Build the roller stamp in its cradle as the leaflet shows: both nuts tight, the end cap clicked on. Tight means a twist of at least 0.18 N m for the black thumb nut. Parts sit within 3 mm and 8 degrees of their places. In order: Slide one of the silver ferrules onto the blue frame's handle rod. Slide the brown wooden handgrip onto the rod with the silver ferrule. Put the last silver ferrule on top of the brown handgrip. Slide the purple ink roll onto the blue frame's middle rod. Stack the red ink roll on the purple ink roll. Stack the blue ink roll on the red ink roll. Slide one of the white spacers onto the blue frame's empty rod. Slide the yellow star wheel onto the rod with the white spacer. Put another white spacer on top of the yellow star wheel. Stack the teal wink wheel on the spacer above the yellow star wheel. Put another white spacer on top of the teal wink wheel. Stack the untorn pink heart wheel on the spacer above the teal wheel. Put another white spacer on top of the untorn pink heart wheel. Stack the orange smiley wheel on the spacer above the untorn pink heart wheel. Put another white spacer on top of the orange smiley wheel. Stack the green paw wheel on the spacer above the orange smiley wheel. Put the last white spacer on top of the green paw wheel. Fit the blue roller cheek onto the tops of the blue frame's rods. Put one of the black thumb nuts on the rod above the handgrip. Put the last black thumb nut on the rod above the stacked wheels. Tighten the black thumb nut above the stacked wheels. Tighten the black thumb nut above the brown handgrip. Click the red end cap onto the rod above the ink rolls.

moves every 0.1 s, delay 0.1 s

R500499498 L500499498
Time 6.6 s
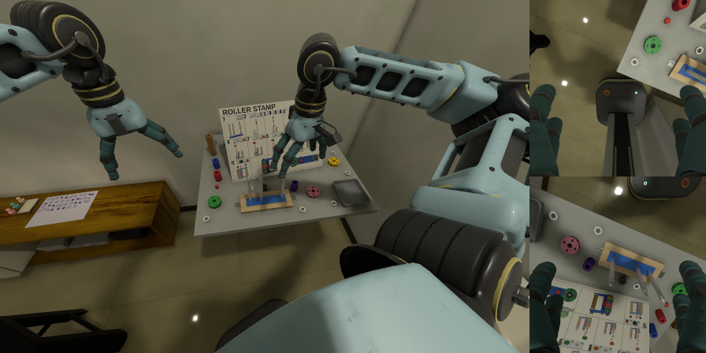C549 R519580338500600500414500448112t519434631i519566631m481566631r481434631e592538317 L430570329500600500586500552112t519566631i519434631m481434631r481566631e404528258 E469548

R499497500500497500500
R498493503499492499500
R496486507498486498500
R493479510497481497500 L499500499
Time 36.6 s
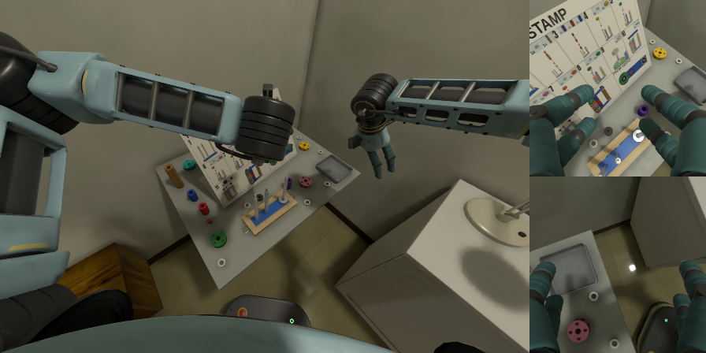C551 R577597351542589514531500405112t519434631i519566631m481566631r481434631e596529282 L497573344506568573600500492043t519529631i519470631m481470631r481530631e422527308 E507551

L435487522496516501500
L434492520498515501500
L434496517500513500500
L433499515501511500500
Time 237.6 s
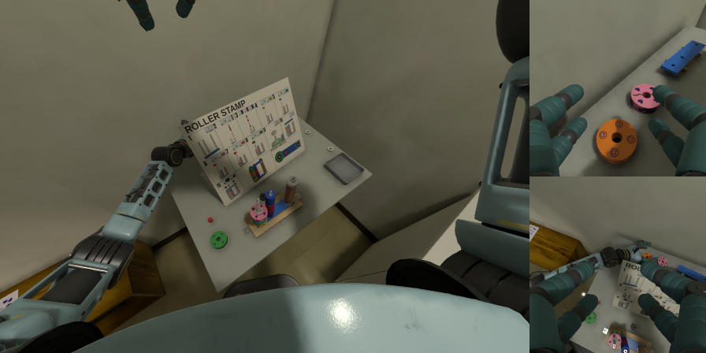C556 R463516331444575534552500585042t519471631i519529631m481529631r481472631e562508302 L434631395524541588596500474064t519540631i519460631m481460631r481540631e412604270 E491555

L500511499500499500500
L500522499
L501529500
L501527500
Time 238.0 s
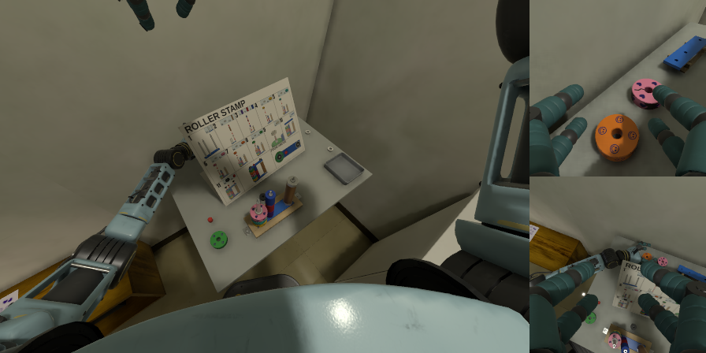C556 R463516331444575534552500585042t519471631i519529631m481529631r481472631e562508302 L434636395523541588597500474064t519540631i519460631m481460631r481540631e413604270 E491555

L501518499
hold
hold
Lt500494500i500506500m500505500r500495500
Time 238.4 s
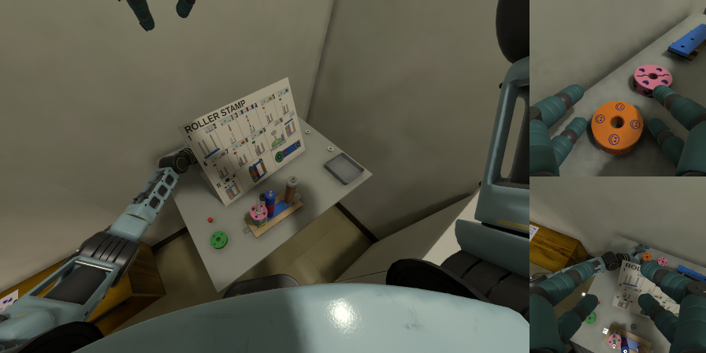C556 R463516331444576534552500585042t519471631i519529631m481529631r481472631e562508302 L434642395523541588597500475064t519540631i519460631m481460631r481540631e415604271 E491555

Lt500490500i500510500
Lt500495500i500505500m500505500r500495500
Lt500495500i500505500m500505500r500495500
Lt500497500i500503500m500505500r500495500
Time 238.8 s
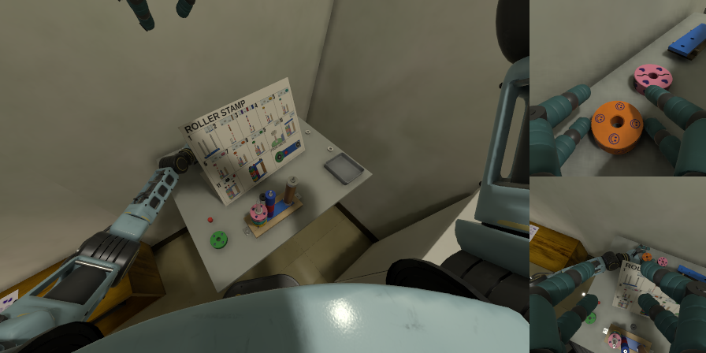C556 R463516331444575534552500585042t519471631i519529631m481529631r481472631e562508302 L434642395523541588597500475050t519533631i519467631m481465631r481535631e415604271 E491555

Lt500499500i500502500m500501500r500499500
Lt500492498i500512497m500511498r500489498
Lt500487496i500521494m500520495r500480495
L501497499t500485496i500523493m500523494r500477494
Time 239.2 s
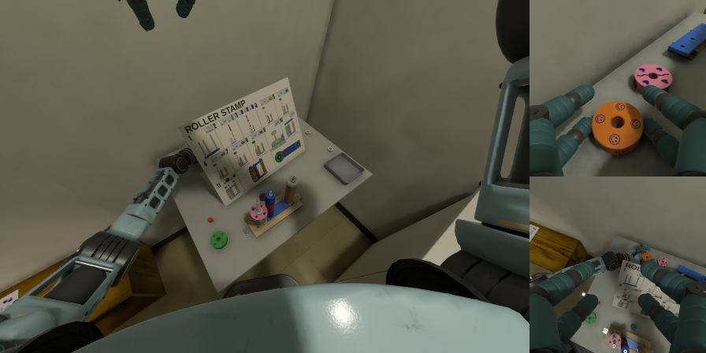C556 R463516331444575534552500585042t519471631i519529631m481529631r481472631e562508302 L434642395523541588597500475038t519528630i519473630m481469631r481531631e415604271 E491555

L501491499t500505502i500493502m500501501r500499501
L501483499t500510503i500485504
L500479499
L500479499
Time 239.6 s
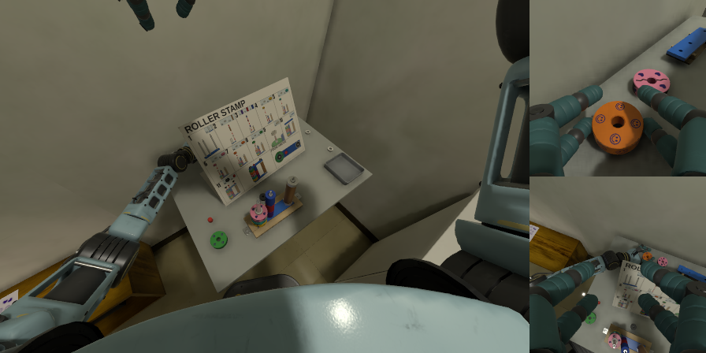C556 R463516331444575534552500585042t519471631i519529631m481529631r481472631e562508302 L434638395523541588597500475036t519528631i519475630m481468631r481532632e414604271 E491555

L500485499m500503500r500497500
hold
L501497499r500496499
Lm500504499
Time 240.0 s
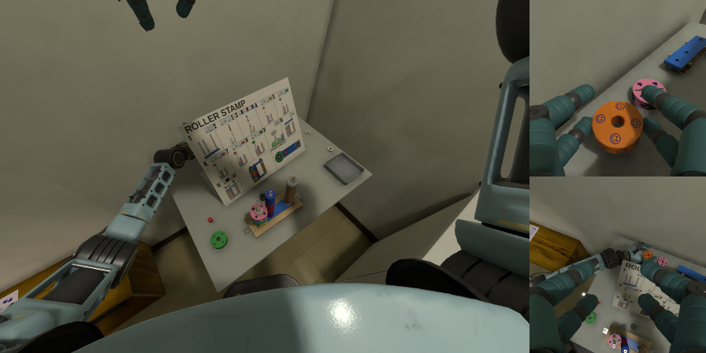C556 R463516331444575534552500585042t519471631i519529631m481529631r481472631e562508302 L434634395523541588597500475043t519530631i519470631m481468632r481532632e414604270 E491555

Lr500495499
L500498497
L494492487501502500500m500504499r500495499
L487484476501504500500m500505499
L478475463500506500500e460497468
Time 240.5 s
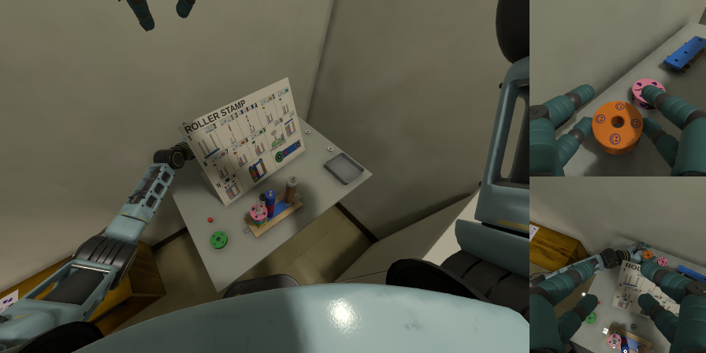C556 R463516331444575534552500585042t519471631i519529631m481529631r481472631e562508302 L434633394524541588597500474043t519530631i519470631m481468631r481531631e413604269 E491555

L474468454500508500500r500495499e452490462
L474464448500510500500
L476462446500512500500m500506499r500494499
L481461445500514500500
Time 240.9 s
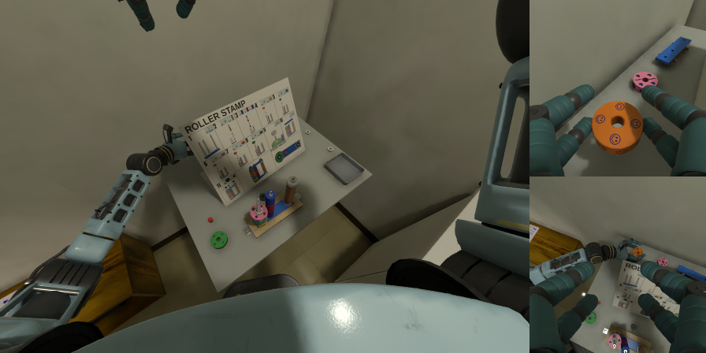C556 R463516331444575534552500585042t519471631i519529631m481529631r481472631e562508302 L425624380530541586594500467043t519530631i519470631m481469631r481531631e398603256 E491555

L486461444500515500500
L494462443500518500500m500506499r500493499
L502463442500520500500
L513465442500522500500m500507499
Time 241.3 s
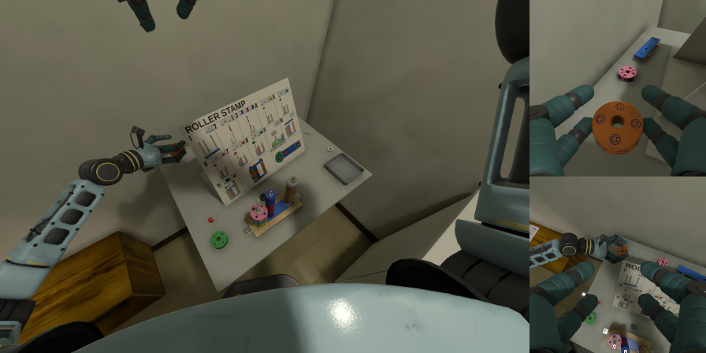C556 R463516331444575534552500585042t519471631i519529631m481529631r481472631e562508302 L420611361543541580588500452043t519530631i519470631m481469631r481531631e383593241 E491555

L522467444500524500500
L532471447500525500500
L540476451500525499500r500492499
L547481454500524499500
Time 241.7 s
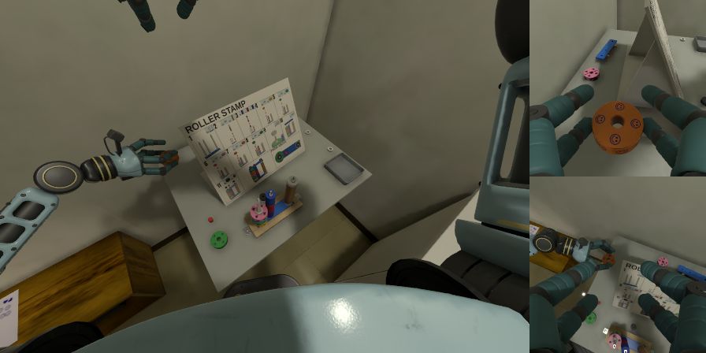C556 R463516331444576534552500585042t519471631i519529631m481529631r481472631e562508302 L426600342562541567573501432043t519530631i519470631m481469631r481531631e376583230 E491555

L552485458500523499500m500508499
L557489461500520500500r500492498
L560493465500517500500
L563496469500514500500
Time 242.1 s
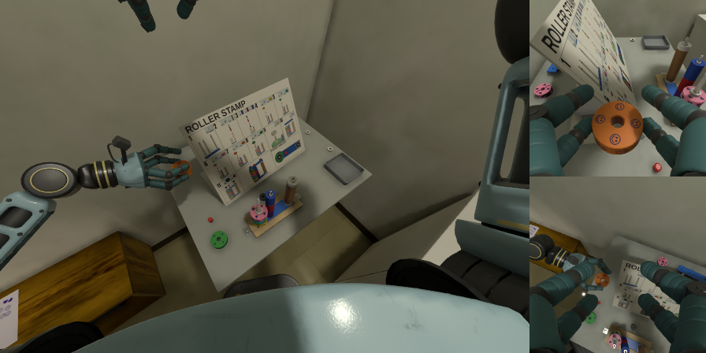C556 R463516331444576534552500585042t519471631i519529631m481529631r481472631e562508302 L443595327577541548553501415043t519530631i519470631m481469631r481531631e376582228 E491555

L565499472500512499500
L566501475500509499500m500509499r500491499
L567502477500507499500
L567504479500505500500
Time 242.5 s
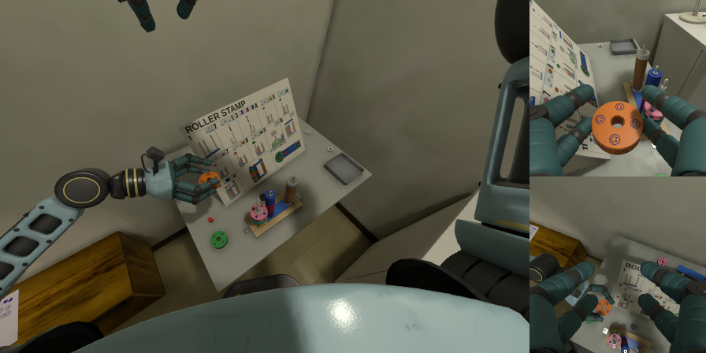C556 R463516331444576534552500585042t519471631i519529631m481529631r481472631e562508302 L465595317583541537540500409043t519530631i519470631m481469631r481531631e378586233 E491555

L566504480500504500500
L559504483500503500500
L548503487m500509498
L530502492m500510498
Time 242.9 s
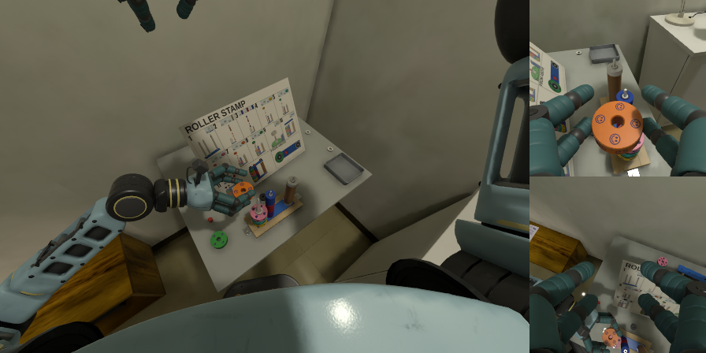C556 R463516331444576534552500585042t519471631i519529631m481529631r481472631e562508302 L486596310585541533536500407043t519530631i519470631m481469631r481531631e386596243 E491555

Lr500490498
hold
hold
hold
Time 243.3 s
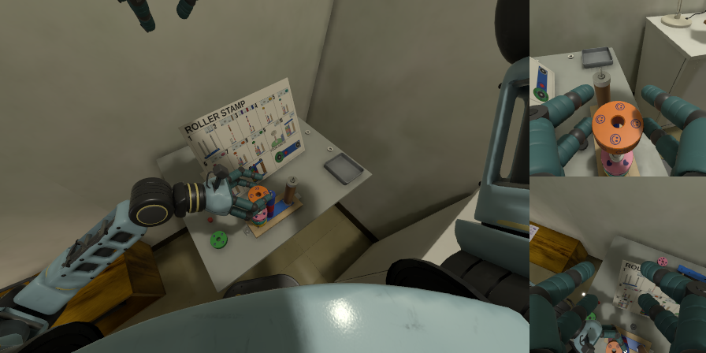C556 R463516331444576534552500585042t519471631i519529631m481529631r481472631e562508302 L494597308585541532535500406043t519530631i519470631m481469631r481531631e390600246 E491555

L501499499
Lm500510498r500489498
L500504499
L499511499500501500500
L498519499
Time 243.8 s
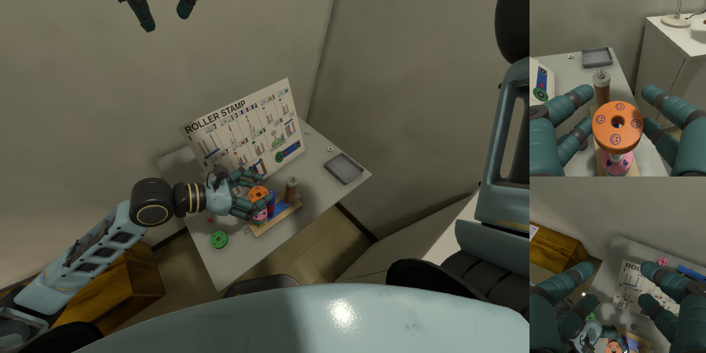C556 R463516331444575534552500585042t519471631i519529631m481529631r481472631e562508302 L494598308586541532535500406043t519530631i519470631m481469631r481531631e390600246 E491555

L499523499
L500525499m500511498
L501526499r500488498
L501528499
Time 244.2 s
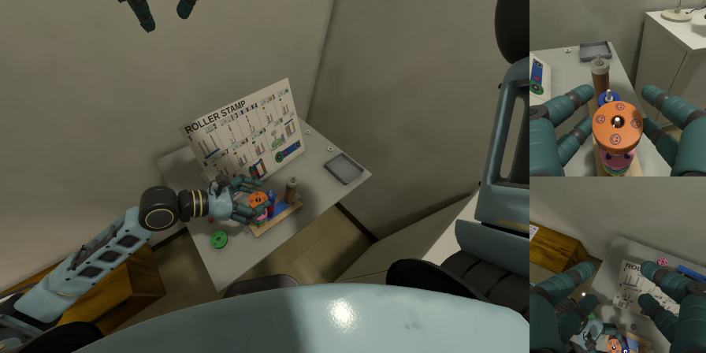C556 R463516331444576534552500585042t519471631i519529631m481529631r481472631e562508302 L493606308586540531534500406043t519530631i519470631m481469631r481531631e390601243 E491555

L500531499
L500527498t500508500i500492500m500502499r500497499
L500517499m500501499r500498499
Lt500507500m500500499r500500499
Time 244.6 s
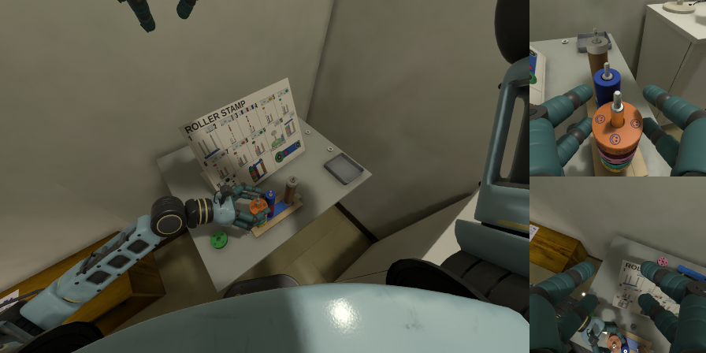C556 R463516331444576534552500585042t519471631i519529631m481529631r481472631e562508302 L493615308586540531534500406050t519533631i519467631m481469631r481531631e390602239 E491555

Lm500499500r500501500
Lm500498500r500502500
Lm500497500r500502500
Lm500496500r500504500
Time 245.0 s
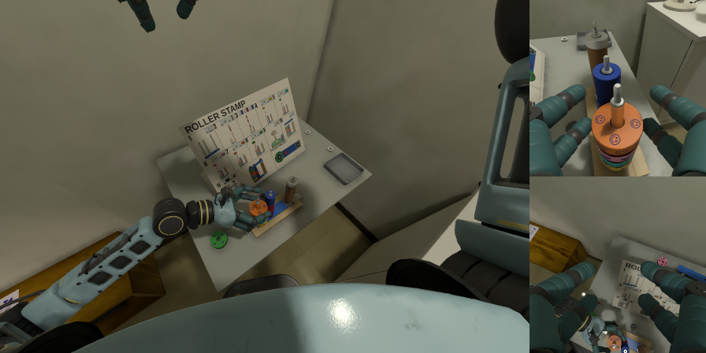C556 R463516331444575534552500585042t519471631i519529631m481529631r481472631e562508302 L493616308586541531534500406059t519538631i519462631m481467631r481533631e391602239 E491555

Lm500496500r500505500
hold
hold
hold
hold
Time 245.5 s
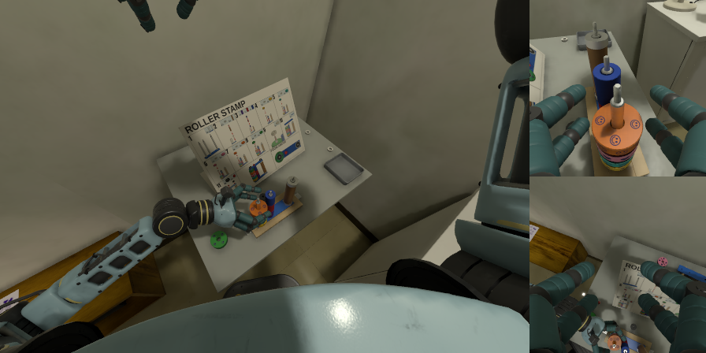C556 R463516331444575534552500585042t519471631i519529631m481529631r481472631e562508302 L493616308586541531534500406059t519538631i519462631m481463631r481538631e391602239 E491555

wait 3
R510510505500501500500 L491494496
R520522511500501499500 L481487494
R531535519499503498500 L469475499500500499500
R537542524498504497500 L462466509501500498500
R540547527498505497500 L458460522
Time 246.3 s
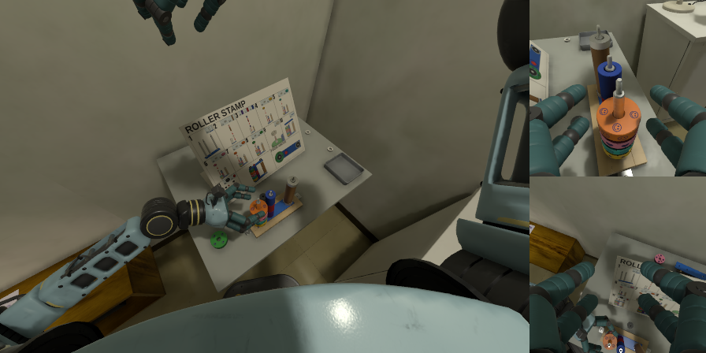C556 R468523335445576535553500585042t519471631i519529631m481529631r481472631e568512304 L488613307586541531534500406059t519538631i519462631m481463631r481538631e386597237 E491555

R541548527497505496500 L457458531502501497500
R541549528497506495500 L457457536502501497500
R541548528496507495500 L457456537502501496500
R540548529496508494500e522519499 L458454535
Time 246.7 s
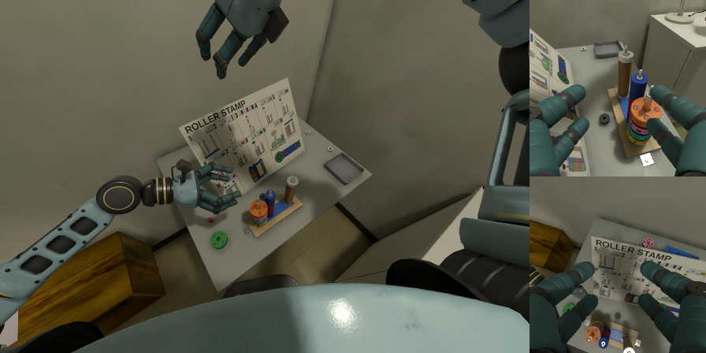C556 R482539344450579536559500581042t519471631i519529631m481529631r481472631e579520305 L473599316587538531534500406059t519538631i519462631m481463631r481538631e379588238 E491555

R540548529495509494500 L459452534
R539548530495510494500 L460449532500500500500
R539548530495511494500 L463448530
R540547530495511494500 L471451523499499503500
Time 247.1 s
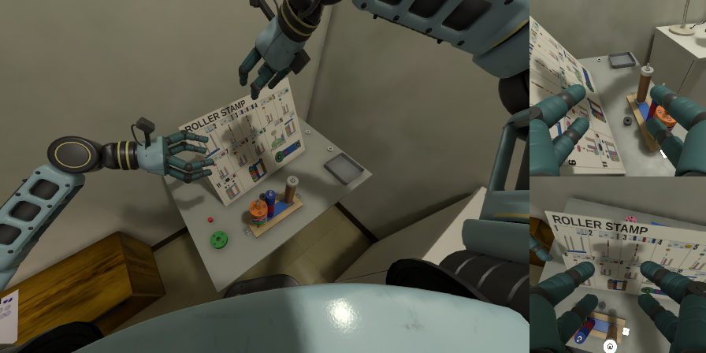C556 R496556355459584536566501575042t519471631i519529631m481529631r481472631e587527305 L458583328588536531533500406059t519538631i519462631m481463631r481538631e379585245 E491555

R540547530494511494500 L481459515499499505500
R541547529494512494500 L491473507
R541547529494513494500 L497486502499499502500
R541546529495514495500e503513502
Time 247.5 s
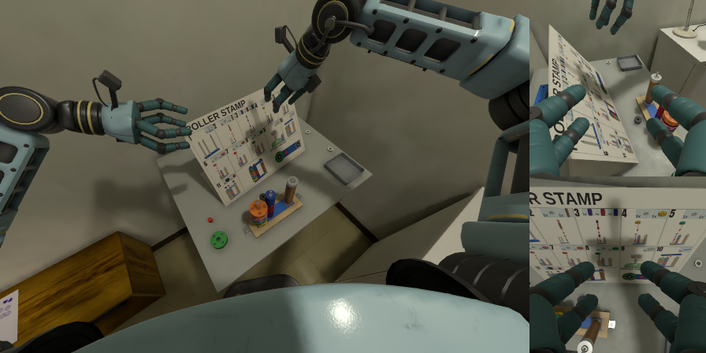C556 R510573365469589534576501565042t519471631i519529631m481529631r481472631e591534305 L450569335586540531534500406059t519538631i519462631m481463631r481538631e379580253 E491555

R541547528495514495500e502512502
R542547527495514496500
R543546527495514496500
R544546526496514497500
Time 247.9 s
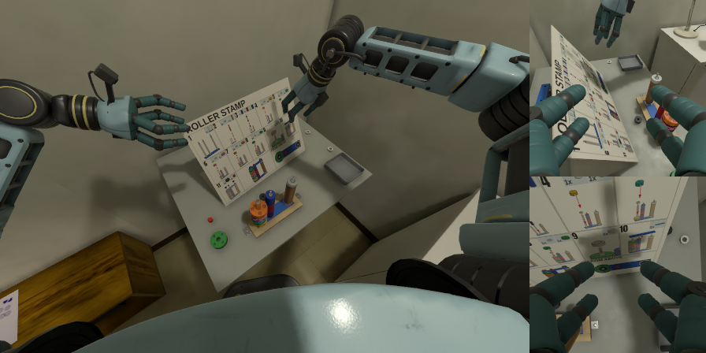C556 R524589376480593532585501552042t519471631i519529631m481529631r481472631e592539306 L450568335586541531534500406059t519538631i519462631m481463631r481538631e379579254 E491555

R545545525496514497500
R546545524496514498500
R548544523497515498500
R549544522497514499500
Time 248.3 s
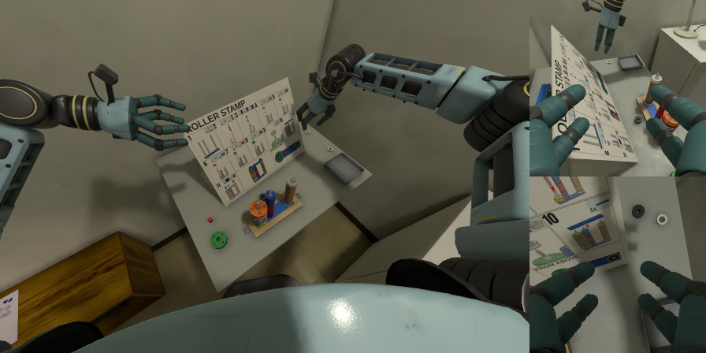C556 R540606385488595529593501537042t519471631i519529631m481529631r481472631e592545307 L450568335586541531534500406059t519538631i519462631m481463631r481538631e378579254 E491555

R549543521498514499500
R549543519499514499500
R548542517500514499500
R543537514501512499500
